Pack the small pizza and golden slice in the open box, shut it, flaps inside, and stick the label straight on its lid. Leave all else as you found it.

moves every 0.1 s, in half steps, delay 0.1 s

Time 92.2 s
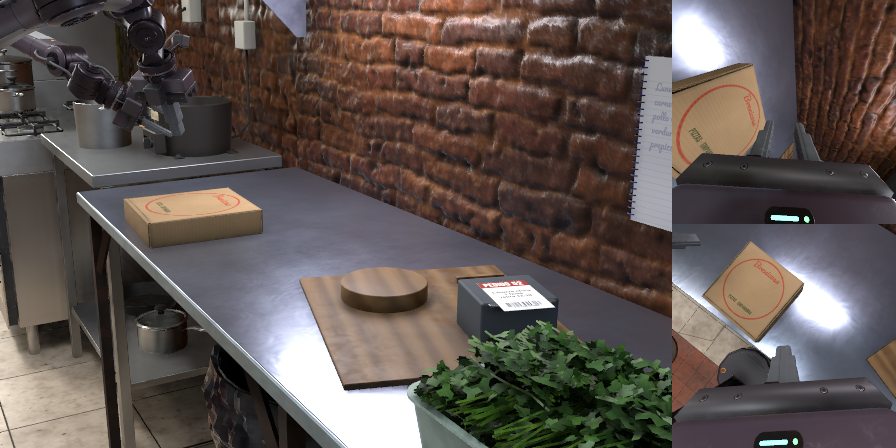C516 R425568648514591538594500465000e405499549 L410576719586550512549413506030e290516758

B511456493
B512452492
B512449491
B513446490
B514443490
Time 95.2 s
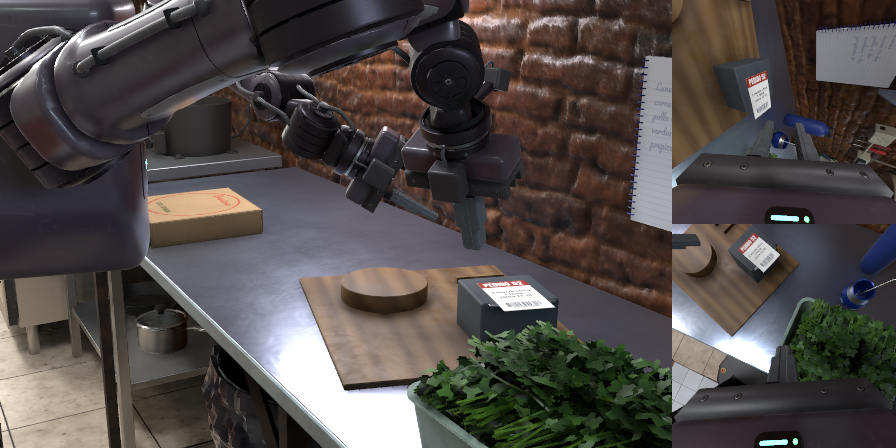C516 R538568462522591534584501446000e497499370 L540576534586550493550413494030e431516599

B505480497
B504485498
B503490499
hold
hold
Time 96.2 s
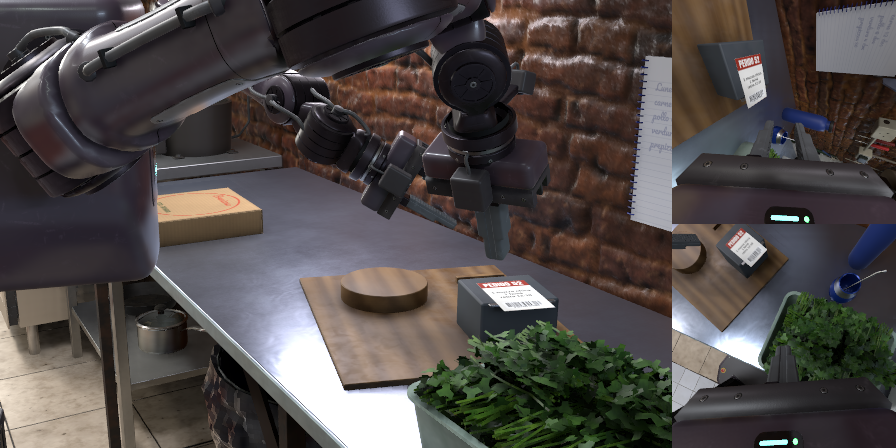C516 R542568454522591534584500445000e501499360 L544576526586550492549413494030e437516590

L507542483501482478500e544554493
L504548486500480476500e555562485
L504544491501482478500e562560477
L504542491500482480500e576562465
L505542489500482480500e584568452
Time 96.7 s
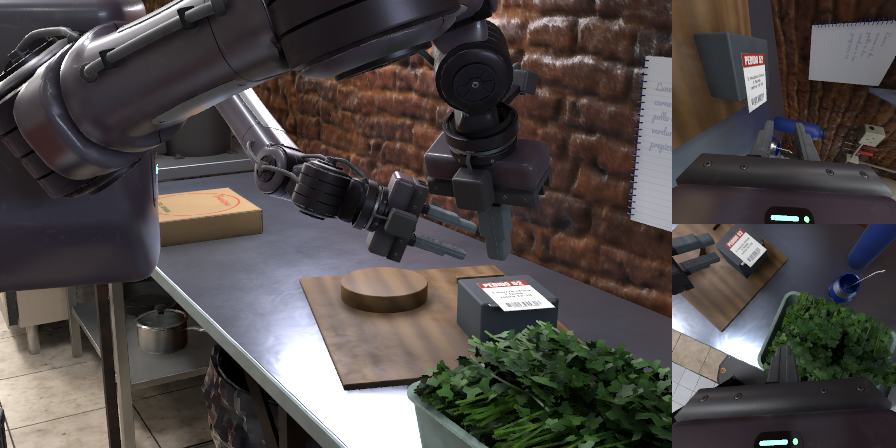C516 R542568454522591534584500445000e501499360 L546587523594534505534406500030e448528587

L512548492500484480500e575580443
L520554494499484482500e554592441
L523548497499490487500e523578458
L521534502501496494500e500550480
L513516506e493524495
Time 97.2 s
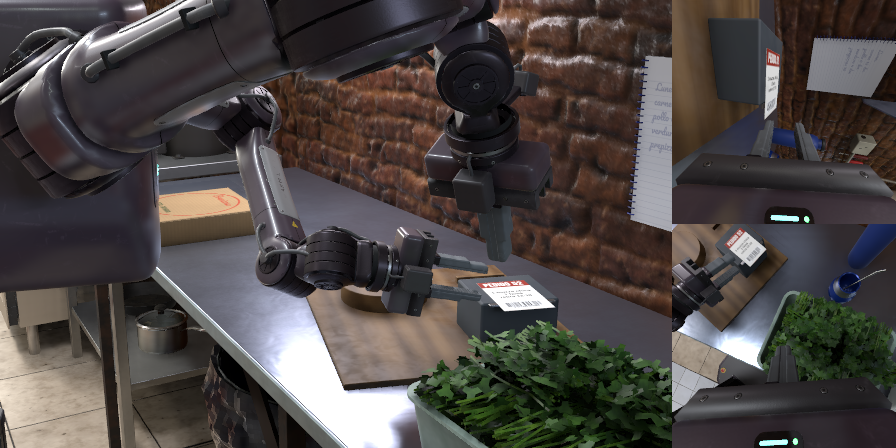C516 R543568453522591534584500445000e501499360 L552600521596521517521402503030e463549574

hold
L498498499
hold
hold
hold
L499498502
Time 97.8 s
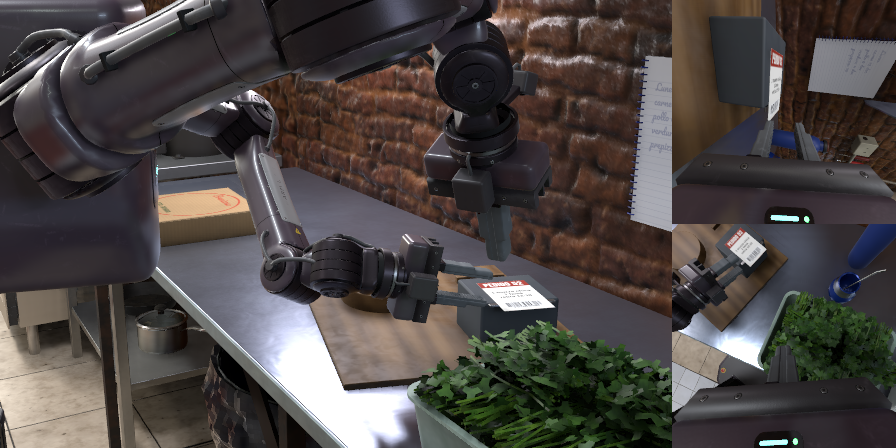C516 R542568454522591534584500445000e501499360 L553602521596521517520402503030e462552573

hold
L500498500
hold
hold
hold
L504508502
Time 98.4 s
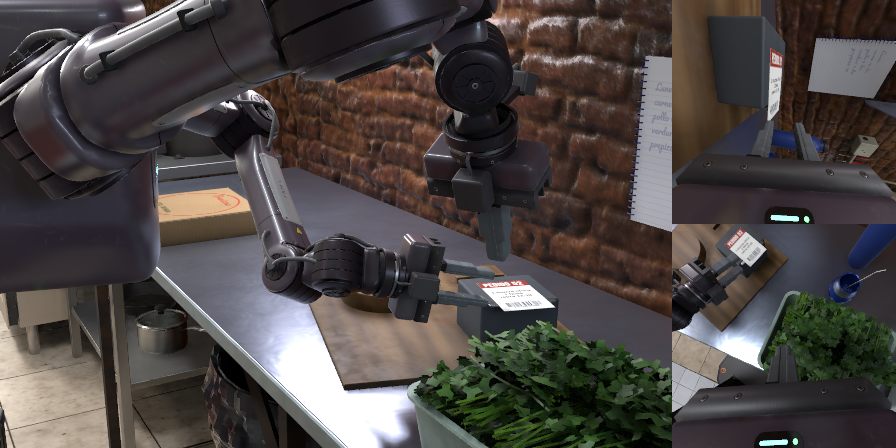C516 R542568454522591534584500445000e501499360 L553602522596521517520402503030e462552573

L510518502
L516524503
L520526504
L524520504
L526512505
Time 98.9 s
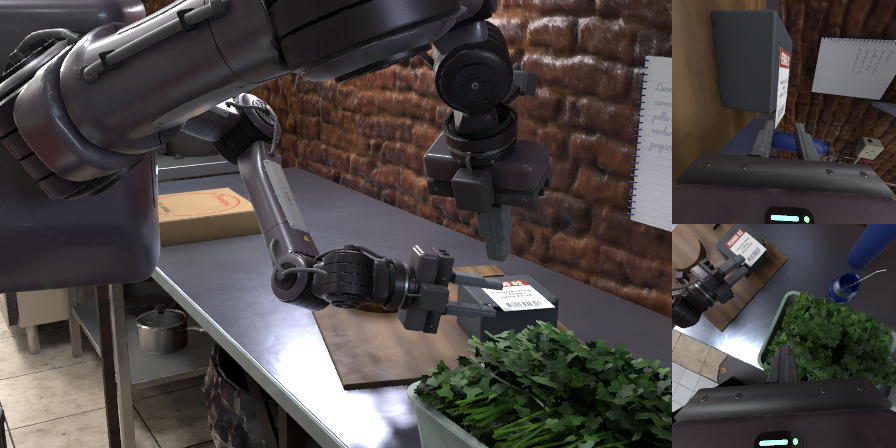C516 R542568454522591534584500445000e501499360 L557607523596521517520402503030e463554572

L526508505
L524506504
L521504502
L516502503
hold
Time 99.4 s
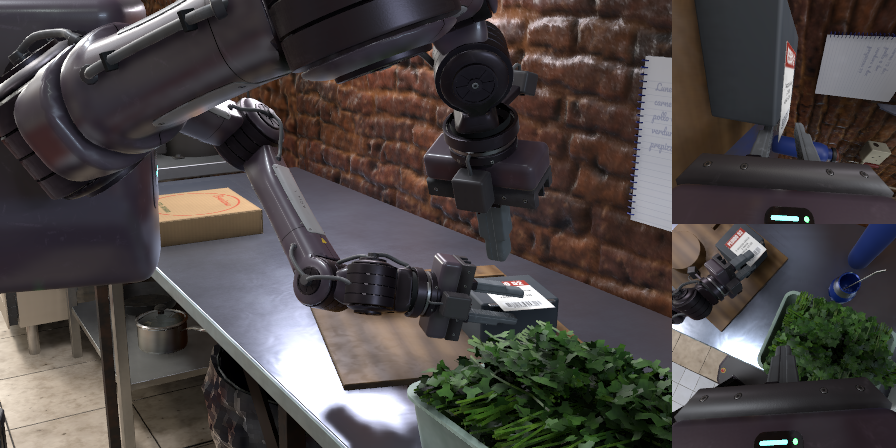C516 R542568454522591534584500445000e501499360 L565610524596521517520402503030e465555570

L499498502
L497498501
hold
L498498499500500500470
hold
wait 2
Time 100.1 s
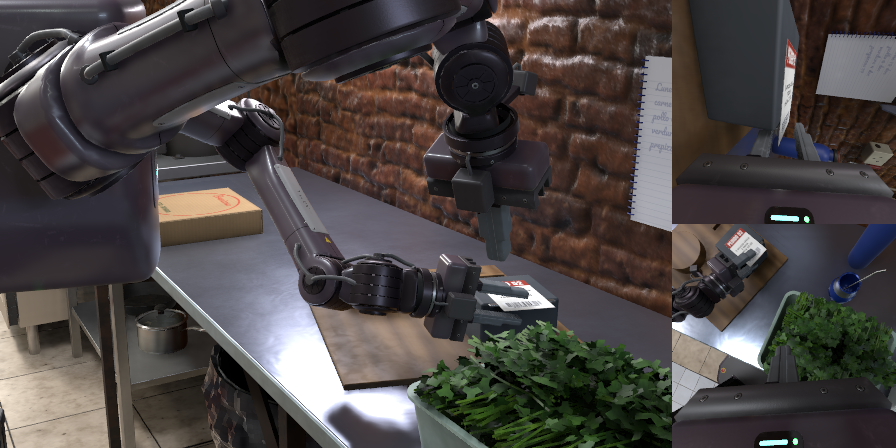C516 R542568454522591534584500445000e501499360 L566610524596521517521402503030e465555570

hold
hold
L497498501
L497492501e504490502
L497482501
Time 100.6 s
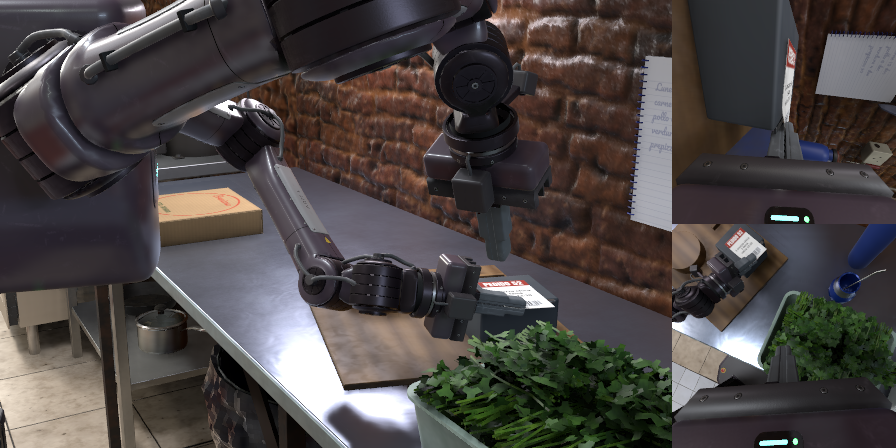C516 R542568454522591534584500445000e501499360 L566610524596520517520402503001e465555570

L497472503
L496466505
L496458505
L497450507500502500500
L495444511
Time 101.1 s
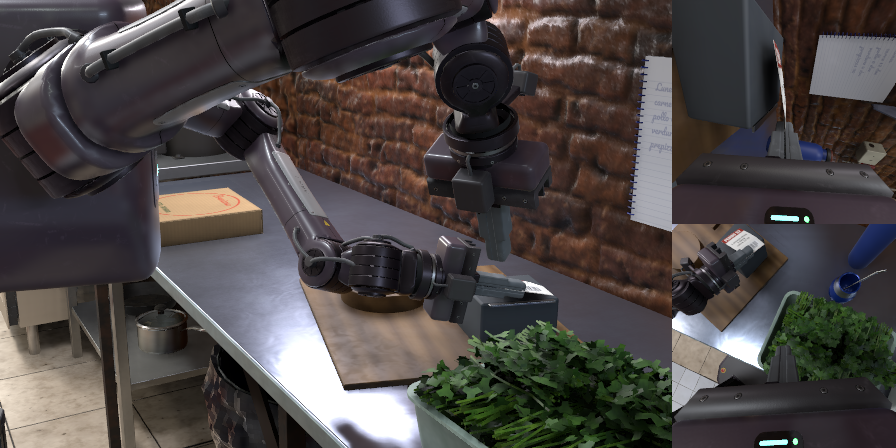C516 R542568454522591534584500445000e501499360 L566603525596521517521402503000e463551573

L488442517500506500500
L473444532500520500500e440450552
L455452548501532498500
L440464557499542497500
L433474558498548499500
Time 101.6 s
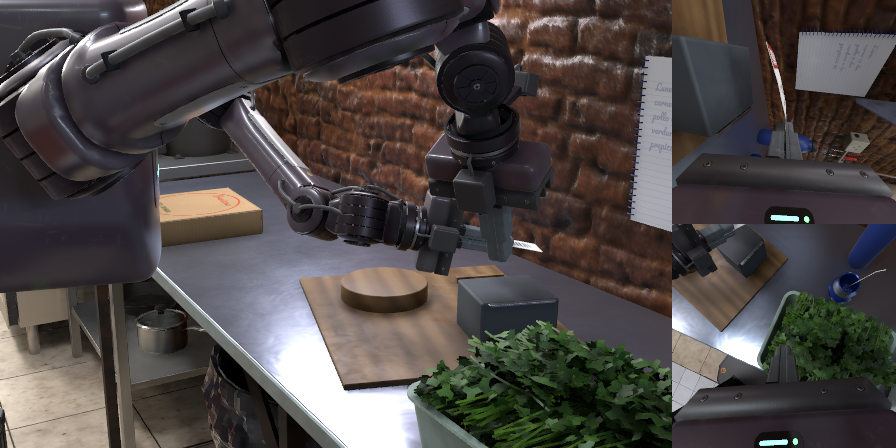C516 R543568453522591534584500445000e501499360 L561588532598520504520402500000e449539585

L431480559500552500500
L430484557500550500500
L439486550498542499500
L453488538498534499500
L474492519500520500500
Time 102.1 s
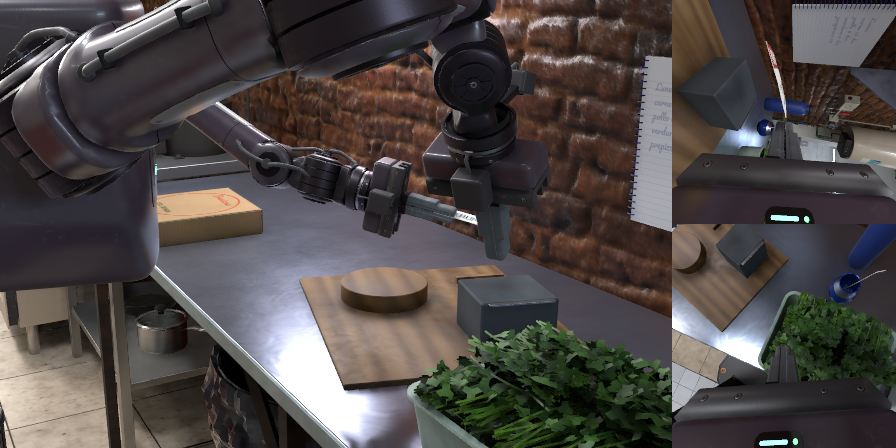C516 R542567454522591534584500445000e501499360 L543582548590519462518402493000e417529592

L491496505
hold
hold
hold
hold
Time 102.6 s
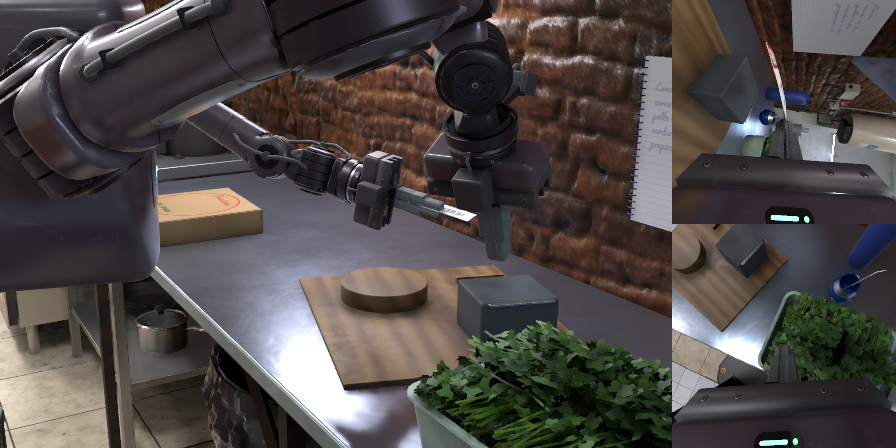C516 R542568454522591534584500445000e501499360 L540581550587519454517402491000e414528591

hold
L500500496
hold
hold
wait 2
B499503500
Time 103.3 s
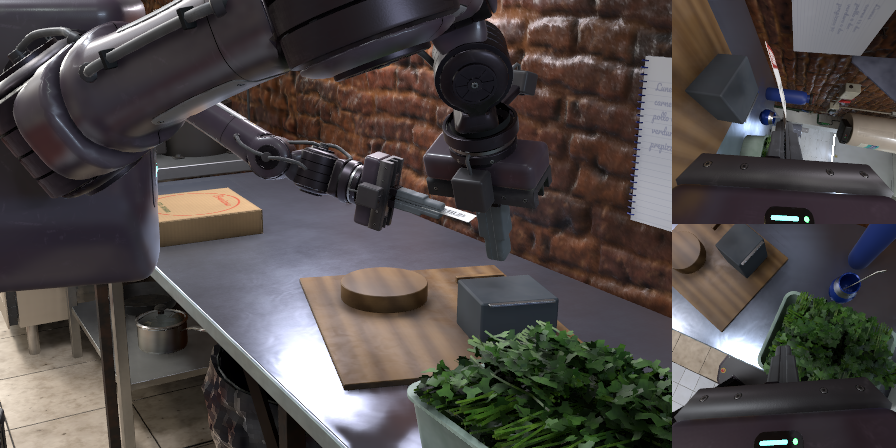C516 R542568454522591534584500445000e501499360 L540582550587519454517402491000e414528591

B498507501
B497511501
B496515502
B495520503
B494525503
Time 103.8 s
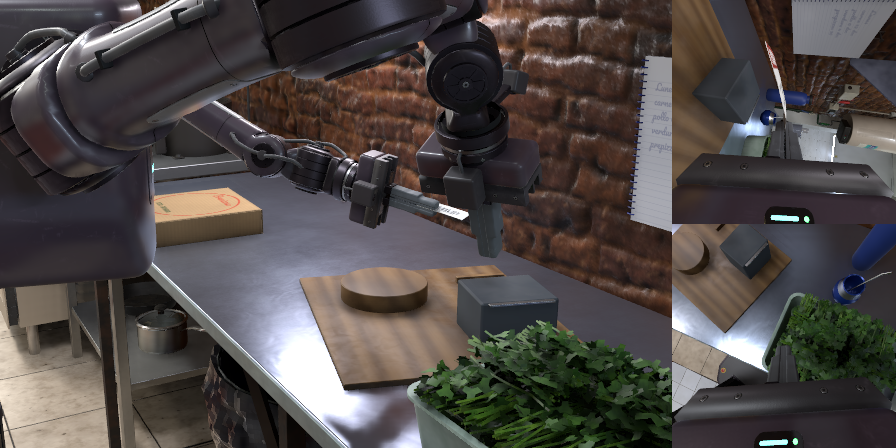C516 R540568458522591534584500445000e499499365 L538582554587519454517402491000e411528595

B492529503
B491532503
B490536504
B489540505
B488543505
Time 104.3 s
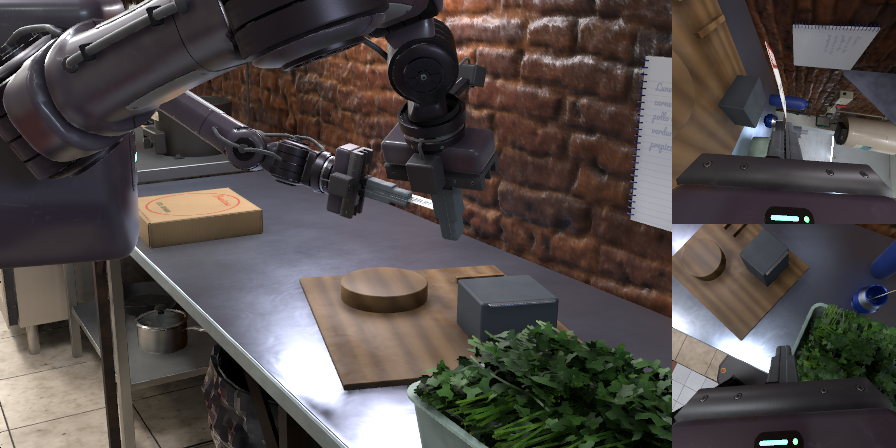C516 R532568474521591534584500446000e492499381 L528582571587519455517402491000e401528610

B487546506
B487550506
B486553506
B485555506
B484558507
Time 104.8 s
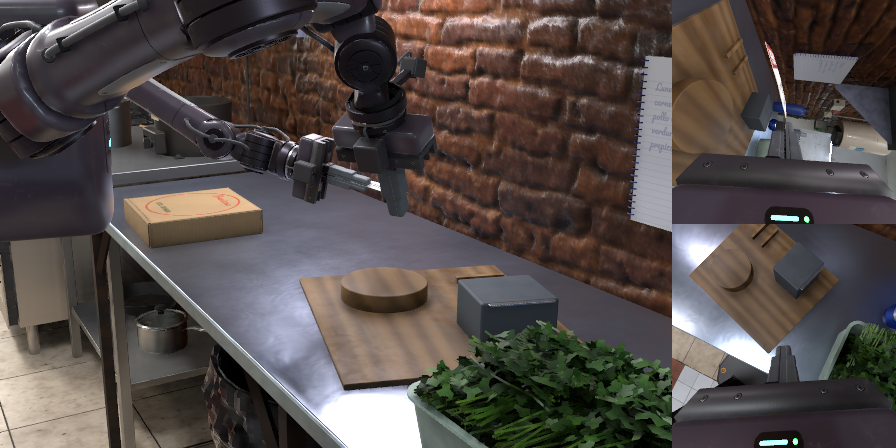C516 R518568501521591535586500448000e480499406 L512582597588519457517402492000e385528634

B484560507
B483561507
B482562507
B482564508
B482565508
